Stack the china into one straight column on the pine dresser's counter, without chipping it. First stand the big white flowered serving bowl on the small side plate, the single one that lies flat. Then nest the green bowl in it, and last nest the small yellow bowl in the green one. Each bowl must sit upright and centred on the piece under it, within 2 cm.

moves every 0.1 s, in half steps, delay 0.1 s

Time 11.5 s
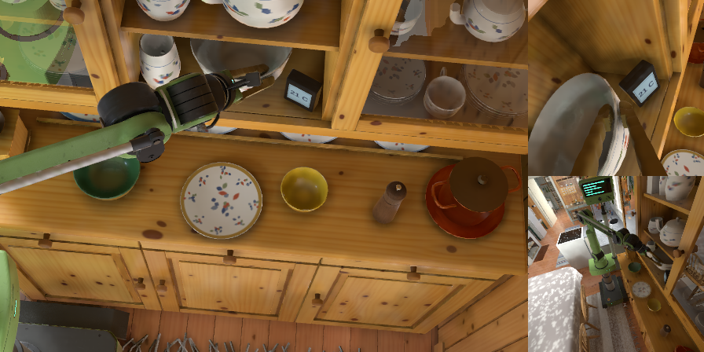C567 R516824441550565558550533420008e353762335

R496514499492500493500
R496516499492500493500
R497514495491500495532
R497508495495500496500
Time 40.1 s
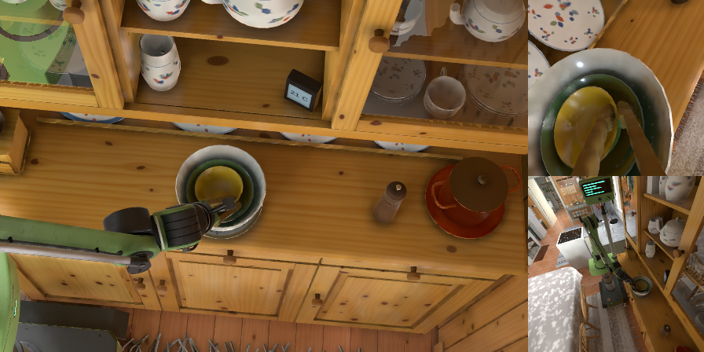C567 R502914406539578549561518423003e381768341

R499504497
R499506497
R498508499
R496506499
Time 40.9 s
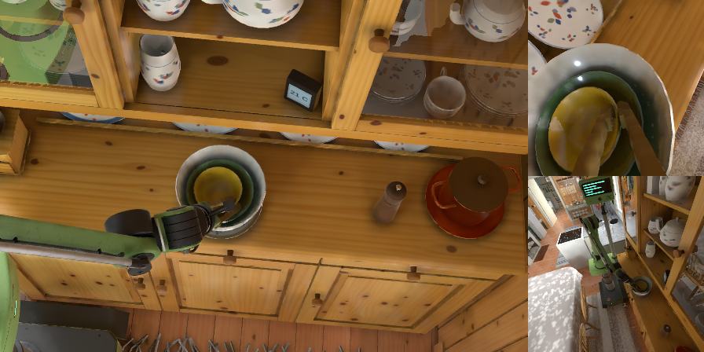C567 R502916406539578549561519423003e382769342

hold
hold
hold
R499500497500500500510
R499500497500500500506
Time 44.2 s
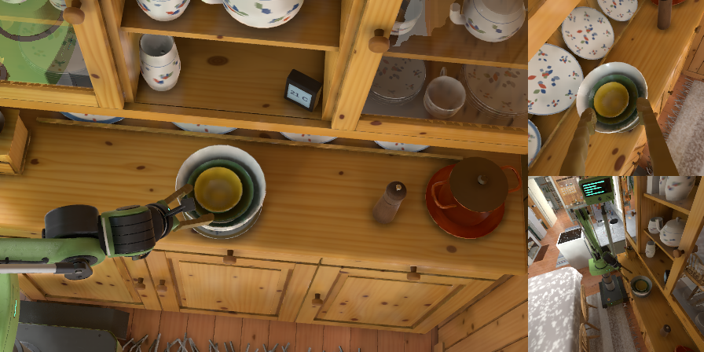C567 R483873390539578549561518423060e329762327

done
